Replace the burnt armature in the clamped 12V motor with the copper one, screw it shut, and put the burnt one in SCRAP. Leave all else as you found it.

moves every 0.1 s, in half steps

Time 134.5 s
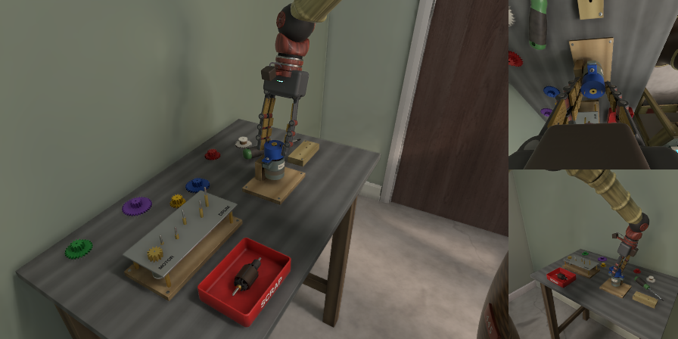C534 R505613441482595474583501444048e570488389

hold
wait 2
R503496497500498500500
R503498497
R503500497
R503500497500498500500
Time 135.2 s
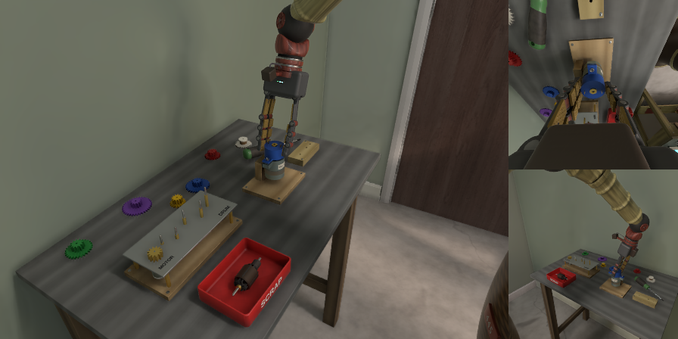C534 R505613441482595474583500445048e570488389

R503500497
hold
hold
hold
R501498498501500498514
hold
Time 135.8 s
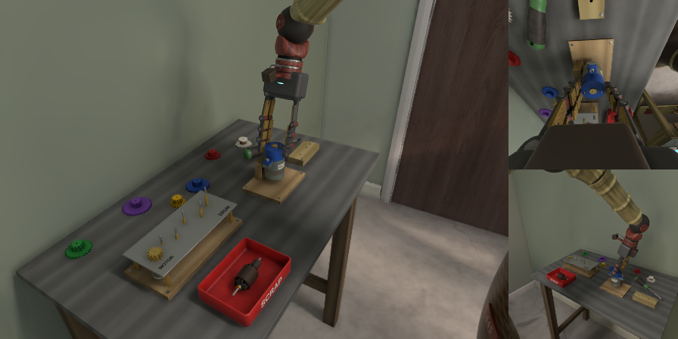C534 R506614441483595474584500446048e570489390

hold
hold
hold
hold
hold
